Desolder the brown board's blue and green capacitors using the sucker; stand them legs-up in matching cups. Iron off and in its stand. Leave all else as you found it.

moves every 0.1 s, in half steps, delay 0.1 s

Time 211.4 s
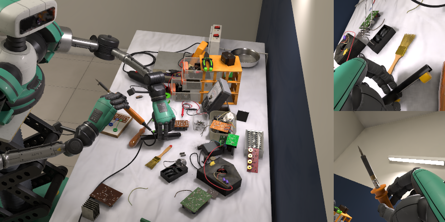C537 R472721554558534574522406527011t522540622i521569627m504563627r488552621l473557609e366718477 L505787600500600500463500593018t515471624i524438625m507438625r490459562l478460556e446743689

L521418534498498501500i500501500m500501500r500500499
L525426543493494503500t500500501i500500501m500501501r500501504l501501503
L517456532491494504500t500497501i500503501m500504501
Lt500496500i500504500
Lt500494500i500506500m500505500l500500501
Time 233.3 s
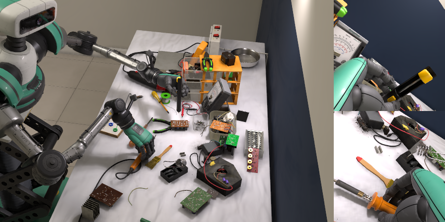C537 R491792579503600507590500457017t515529625i521561626m504561626r488563621l472562609e420756515 L523757626520509403402503480014t515470625i523441625m506440625r490457556l478458550e419752714

Rt502522493i499490497m500497498r500499500
Rt502523492i499489496m500496498r500498499
Rm500495498
Ri500487495m500494497
hold
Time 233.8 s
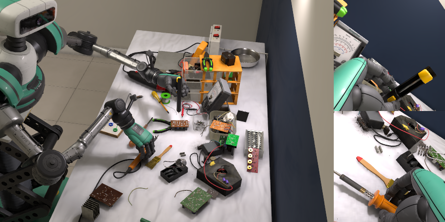C537 R491792579503600507590501457013t516533624i521561625m504561625r487562622l472558609e420756515 L523757626520509403402503480014t515470625i523441625m506440625r490457556l478458550e419752714

Rm500494498
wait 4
Rt500520493
hold
hold
hold
R500470500
R498440501501500497500
R495424504501492488500
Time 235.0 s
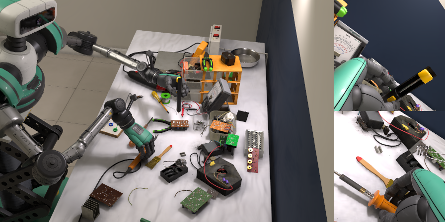C537 R491790579503600507590501457013t516533624i521561625m504561625r487562622l472558609e420755515 L523757626520509403402503480014t515470625i523441625m506440625r490457556l478458550e419752714

R491428504502484481500e496478473
R489438505504478476500
R490450507505476473500t500519493r501496499
R488460508504474471500
R488462508506474471500
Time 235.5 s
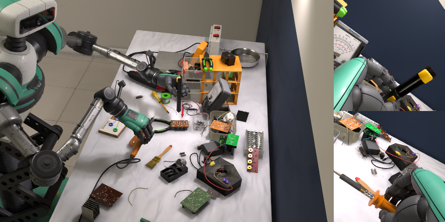C537 R490773580519598511594486470013t516533624i521561625m504561625r488562622l472558609e418751509 L523757626520509403402503480014t515470625i523441625m506440625r490457556l478458550e419752714

R489464505506474471500
R490466507506476471500 Lt501489497m500504499
R492466506504476471500
R493468508504474471500 L496500497
R495468509506474471500 L482500476
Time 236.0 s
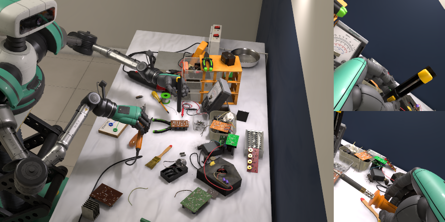C537 R489763583542588523591459492013t516532624i521561625m504561625r488561622l472558609e407749497 L523757626520509403402503480014t515469625i523441625m506440626r490457556l478458550e419752714

R497470508507474472500e466486470 L465500455
R499470507506474471500 L456502446
R500472509506474471500 L453508443500498500500
R503474510504476471500 L447516437497496504500
R506474508504476471500 L446522433495494504500
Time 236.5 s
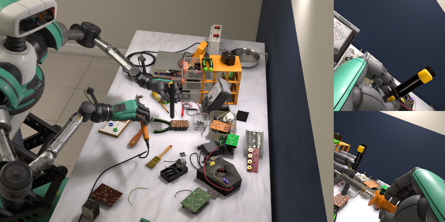C537 R489755585555575537579439508013t516532624i521560625m504561625r488561622l472558609e400748492 L514758615521509403402502479014t515469625i523441625m506440626r490457556l478458550e423742716

R507474510506474471500 L447532437496492506500
R507476510506474471500 L454540447496492506500
R507476510506474471500 L474546468
R508476512506474471500t499520493i499488496m501495498r500496498 L489546487m500506497
R510478511506474471500 L497528499
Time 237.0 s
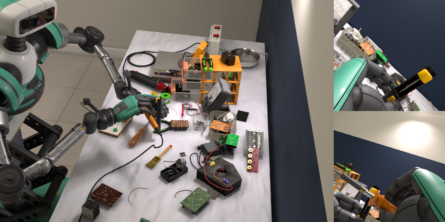C537 R491747589562556556554419522013t516532624i521561625m504560625r488561622l472558609e395752492 L502768601527506404404497473014t515469625i523441625m506440626r490457556l478458550e426749711

R511478513506476471500 L498510501
R512478516504476471500
R518478524505476473500
R531484536506482480500
R540492545503488488500
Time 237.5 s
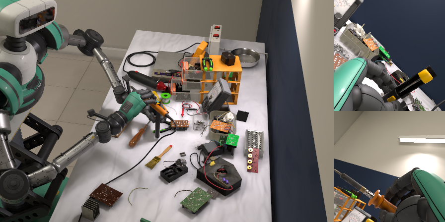C537 R494742593560539570528408527013t516532624i521561625m504560625r488560621l472558609e397761499 L502771601527506404404497473014t515469625i523441625m507440625r490457556l478458550e426749711

R542498551
R539500548 L500498500
R522502532t498519493m500496498r500498499
hold
hold
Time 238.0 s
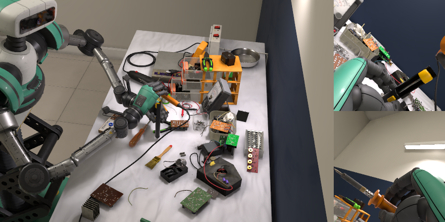C537 R504741605558535574522406527013t516532624i521561625m504560625r488560621l472558609e408764510 L502771601527506404404497473014t515469625i523441625m507440625r490457556l478458550e426749711

R499498498
hold
R500498500499500498500 Lt502490497m499505498
L500500500t502492498i500504499m499503499
L500502500t501494499i500503499r500500501l500500501
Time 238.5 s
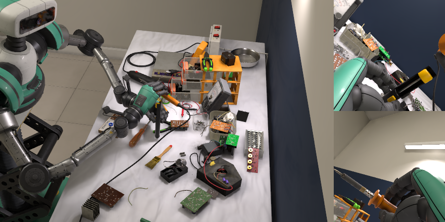C537 R504741605558535573521406527013t516532624i521561625m504560625r488560621l472558609e408764511 L502771601527506404404497473014t516470625i524440625m506440625r490457556l478458550e426749711

Rt497519494 Li500502499m500502499r500500502l501501502
L500502500t500495499r500501503l501501503
L500504500r500501503l501501503
L498504501t500496499i499502500m500502499r500501503l500501503
L500498500r500501503
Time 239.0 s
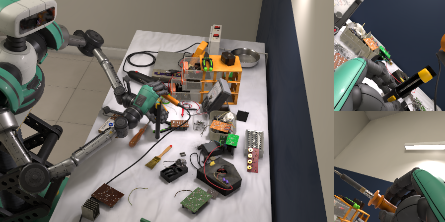C537 R504741605558535573521406527013t516532624i521561625m504560625r487560621l472558609e408764511 L502772601527506404404497473015t516470625i524440625m506440625r490458559l479460554e426750710

L500498500l500500502
hold
Li500502499r500500501l501500501
hold
Rt496520493
